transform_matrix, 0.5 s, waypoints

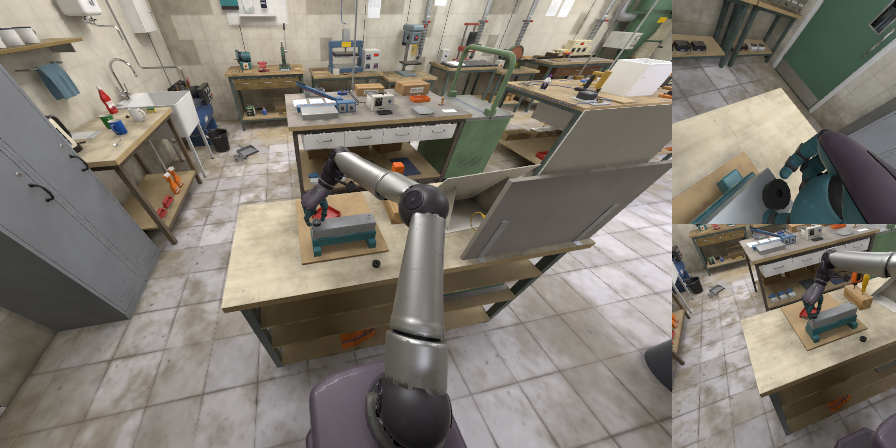R 621 97 152, 0 0 -100, -37 93 0, 24, tips 15 20 125, 15 71 125, 7 45 64, -10 43 56, -22 41 51. Base. Camera 25 138 708, 71 -14 -69, -19 -98 0
matrix: -0.928 -0.372 0.002 0.621 -0.372 0.928 0.000 0.097 -0.002 0.000 -1.000 0.152; gripper: 0.024; thumb: 0.015 0.020 0.125; index: 0.015 0.071 0.125; middle: 0.007 0.045 0.064; ring: -0.010 0.043 0.056; little: -0.022 0.041 0.051
base: 0.000 0.000 0.000

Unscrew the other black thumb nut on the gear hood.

matrix: -0.674 0.738 -0.002 0.622 0.738 0.674 0.002 0.096 0.002 0.000 -1.000 0.160; gripper: 0.025; thumb: 0.015 0.019 0.125; index: 0.015 0.074 0.125; middle: 0.006 0.044 0.073; ring: -0.010 0.041 0.064; little: -0.021 0.039 0.057
